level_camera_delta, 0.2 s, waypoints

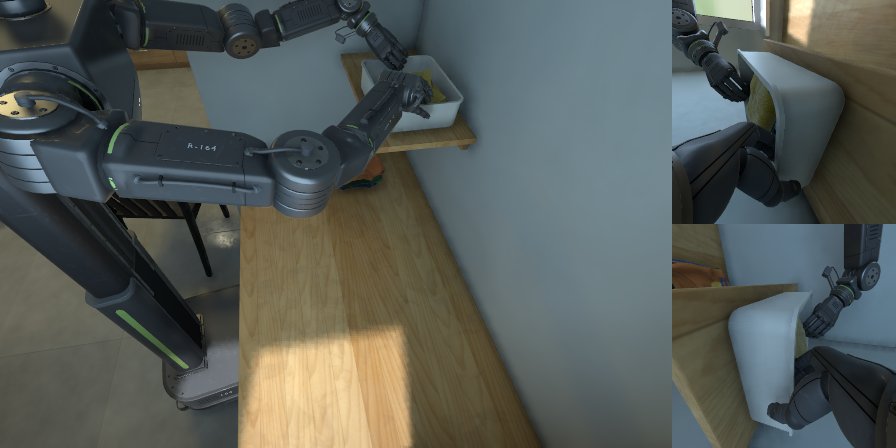R 217 446 706, 72 66 20, -22 -5 97, 22, tips 12 23 104, 17 57 105, 3 58 105, -10 56 102, -24 57 92. L 177 448 944, 69 66 29, -29 -11 95, 25, tips 12 -21 104, 18 -59 105, 3 -59 105, -11 -58 102, -24 -59 92. Base. Camera 864, 1 78 62, 100 -2 0

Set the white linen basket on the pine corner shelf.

R495482500500500500501t500499500i501500500m500500500r500501500l501502500 L494482500500500500503t500502500i500499500m500499500r500498500l500498500 B500499500
